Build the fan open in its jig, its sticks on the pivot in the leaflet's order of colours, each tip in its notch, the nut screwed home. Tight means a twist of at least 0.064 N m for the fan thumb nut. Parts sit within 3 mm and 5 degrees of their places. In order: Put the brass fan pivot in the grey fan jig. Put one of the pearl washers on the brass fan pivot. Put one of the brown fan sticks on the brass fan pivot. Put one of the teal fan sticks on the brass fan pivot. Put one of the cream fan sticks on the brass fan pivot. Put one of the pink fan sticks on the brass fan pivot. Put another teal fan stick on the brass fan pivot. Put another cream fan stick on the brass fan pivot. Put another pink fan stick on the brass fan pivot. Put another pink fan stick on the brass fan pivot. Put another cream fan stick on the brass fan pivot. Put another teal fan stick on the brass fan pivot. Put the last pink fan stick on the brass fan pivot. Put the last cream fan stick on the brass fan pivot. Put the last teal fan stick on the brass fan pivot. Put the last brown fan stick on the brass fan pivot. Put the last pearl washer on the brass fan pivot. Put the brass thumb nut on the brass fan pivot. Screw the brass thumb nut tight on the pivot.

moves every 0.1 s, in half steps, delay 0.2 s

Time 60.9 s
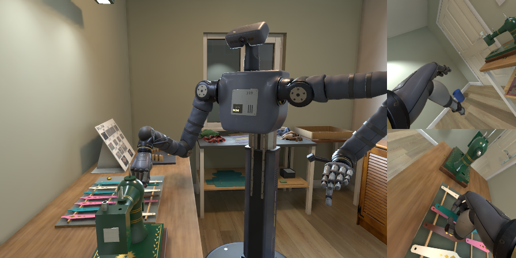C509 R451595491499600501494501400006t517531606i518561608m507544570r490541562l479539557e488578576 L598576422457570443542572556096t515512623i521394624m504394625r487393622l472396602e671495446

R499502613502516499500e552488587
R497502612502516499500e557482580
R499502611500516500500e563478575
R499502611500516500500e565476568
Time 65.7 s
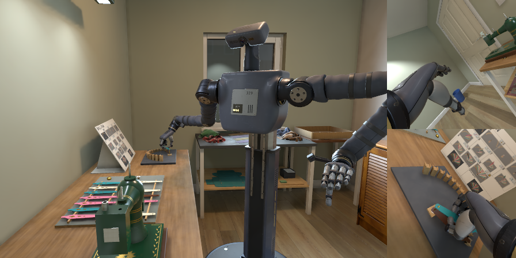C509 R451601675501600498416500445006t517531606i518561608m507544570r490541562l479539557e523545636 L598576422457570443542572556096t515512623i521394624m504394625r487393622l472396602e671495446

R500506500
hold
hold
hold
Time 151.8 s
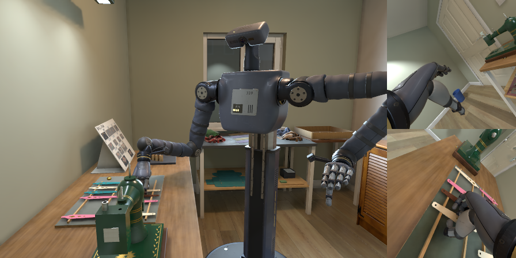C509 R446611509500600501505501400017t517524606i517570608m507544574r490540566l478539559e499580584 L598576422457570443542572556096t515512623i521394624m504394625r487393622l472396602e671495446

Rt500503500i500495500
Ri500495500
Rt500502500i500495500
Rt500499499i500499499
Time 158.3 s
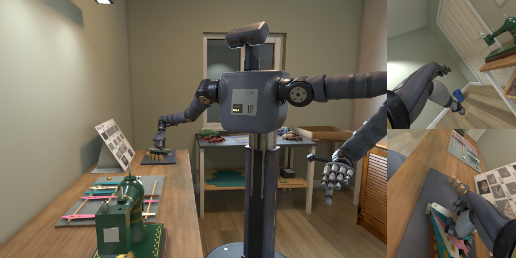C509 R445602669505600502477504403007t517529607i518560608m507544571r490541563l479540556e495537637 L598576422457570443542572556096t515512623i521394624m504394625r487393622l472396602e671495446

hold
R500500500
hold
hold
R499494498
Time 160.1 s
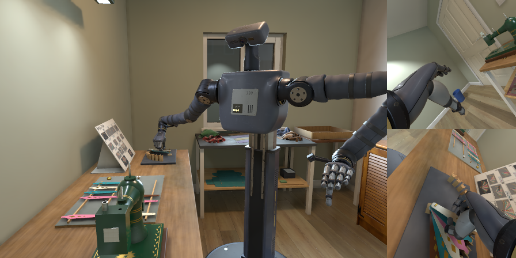C509 R444603668504600502477503403007t517529607i518560608m507544571r490541563l479540556e496538637 L598576422457570443542572556096t515512623i521394624m504394625r487393622l472396602e671495446

R500514500500500497500
R500514500
hold
hold
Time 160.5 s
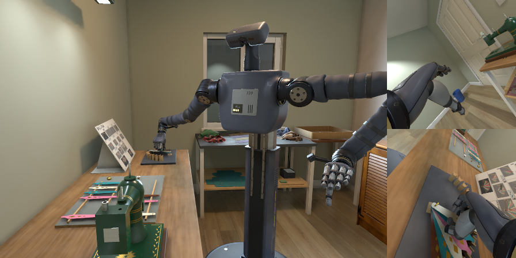C509 R444606668505600502477504403007t517529607i518560608m507544571r490541563l479540556e494538636 L598576422457570443542572556096t515512623i521394624m504394625r487393622l472396602e671495446

hold
Ri500499500
Rt501500500i500499500
Rt500498500i500502500
Rt500497500i500503500
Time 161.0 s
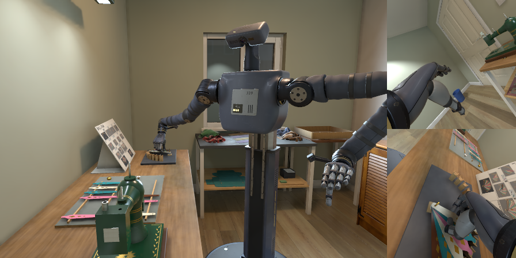C509 R445606668505600502477504403007t517529607i518560608m507544571r490541563l479540556e493538636 L599576422457570443542572556096t515512623i521394624m504394625r487393622l472396602e671495446

Rt499495501i499505500
Rt499495500i499508500m500500502r500500502l500500501
Rt499498499l500500502
Rt500500499m500500503r500500502
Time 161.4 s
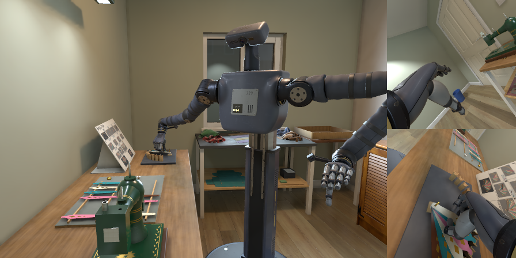C509 R445606668505600502477504403012t517526607i518563608m507544571r490541563l479540556e493538636 L598576422457570443542572556096t515512623i521394624m504394625r487393622l472396602e671495446

Rr500500502
Rl500499501
hold
hold
R500494500
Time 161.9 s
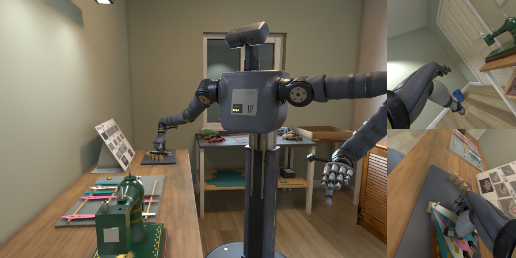C509 R445606668505600502477504403017t517524606i517570608m507544574r490540566l478539559e493538636 L598576422457570443542572556096t515512623i521394624m504394625r487393622l472396602e671495446

R500484500
R500466497
R498444491
R494446468
R488470429500498500500
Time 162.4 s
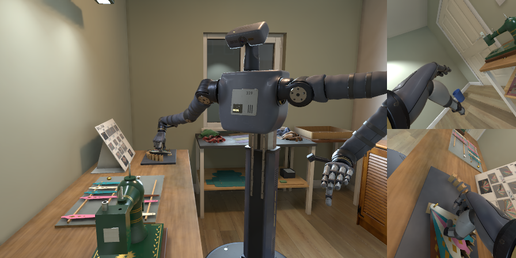C509 R445603668505600503477504403017t517524606i517570608m507544574r490540566l478539559e496538637 L598576422457570443542572556096t515512623i521394624m504394625r487393622l472396602e671495446

R483490402498496501500
R481498393497496500500
R481502393497496500500
R479502395498496501500
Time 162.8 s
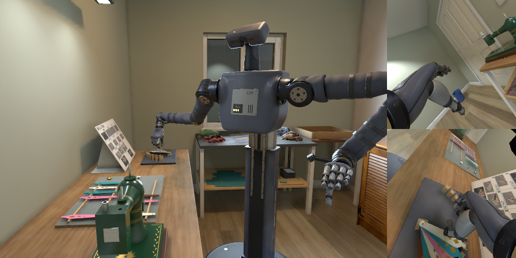C509 R442595655505600503478504402017t517524606i517570608m507544574r490540566l478539559e506544636 L599576422457570443542572556096t515512623i521394624m504394625r487393622l472396602e671495446

R481502393498496501500
R481502393498496501500
R481502393498496501500
R482500395497496500500
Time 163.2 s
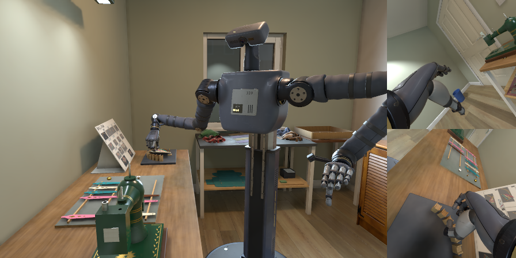C509 R438595632504600503481504402017t517524606i517570608m507544574r490540566l478539559e510552631 L598576422457570443542572556096t515512623i521394624m504394625r487393622l472396602e671495446

R481500396497496500500
R481500396498496501500
R482500395498496501500
R482500395498496501500
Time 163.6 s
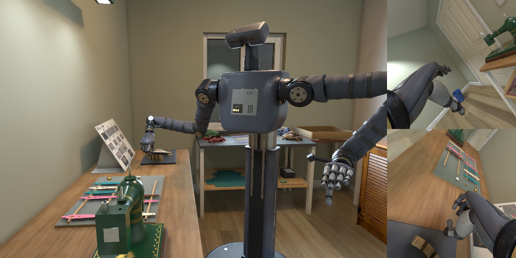C509 R434595609504600503484503401017t517524606i517570608m507544574r490540566l478539559e509558625 L598576422457570443542572556096t515512623i521394624m504394625r487393622l472396602e671495446

R479500395498496501500
R479500395498496501500
R482500395498496501500
R482500395498496501500e462518461
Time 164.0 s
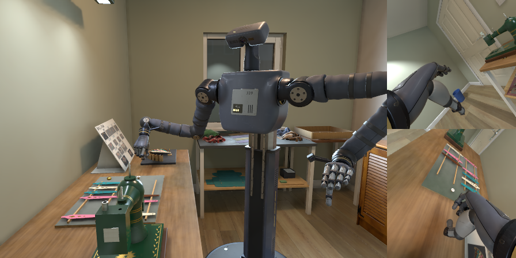C509 R430595586503600503488503401017t517524606i517570608m507544574r490540566l478539559e503563620 L599576422457570443542572556096t515512623i521394624m504394625r487393622l472396602e671495446

R482500395498496501500e458518457
R482500395498496501500
R481500396498496501500
R481500396498496501500
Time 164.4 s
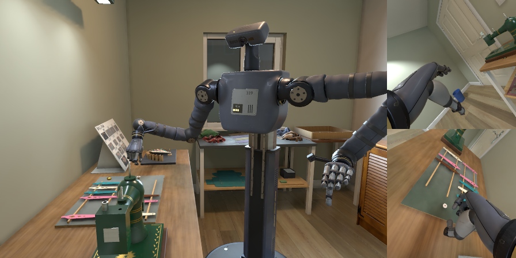C509 R426596563503600502491503400017t517524606i517570608m507544574r490540566l478539559e494566612 L598576422457570443542572556096t515512623i521394624m504394625r487393622l472396602e671495446

R482500395498496501500
R482500395
R482500395498496501500e456508432
R482500395e460506427
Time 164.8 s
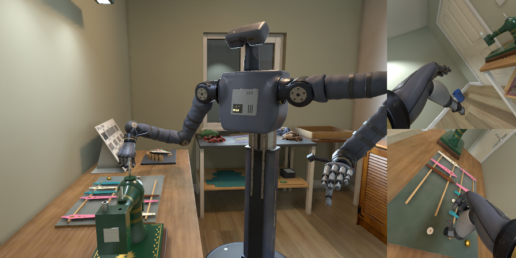C509 R422596540502600502494503400017t517524606i517570608m507544574r490540566l478539559e483568602 L598576422457570443542572556096t515512623i521394624m504394625r487393622l472396602e671495446

R482500395498496501500e461500426
R482500395500496503500e461496423
R482500395498496501500e466494419
R482500395498496501500e469490416
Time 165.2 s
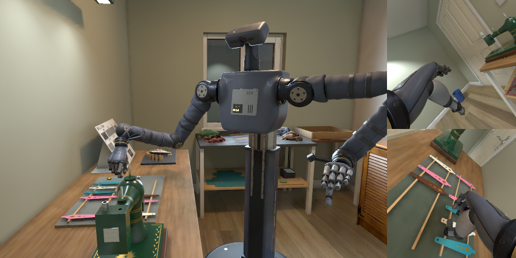C509 R418596517502600502497502400017t517524606i517570608m507544574r490540566l478539559e474568586 L598576422457570443542572556096t515512623i521394624m504394625r487393622l472396602e671495446

R482500395498496501500e472486414
R482500395498496501500e475482411
R482500395497496503500
R482500395500496503500
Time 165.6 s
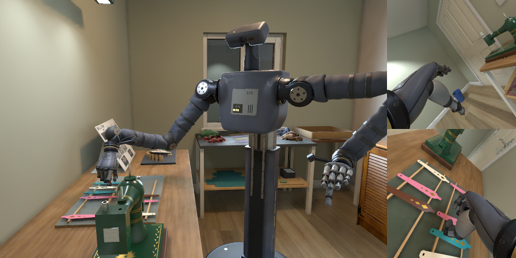C509 R413596494502600503500503400017t517524606i517570608m507544574r490540566l478539559e466566568 L598576422457570443542572556096t515512623i521394624m504394625r487393622l472396602e671495446

R482500395498496501500
R482500395498496501500
R485510408498496501500
R488526427
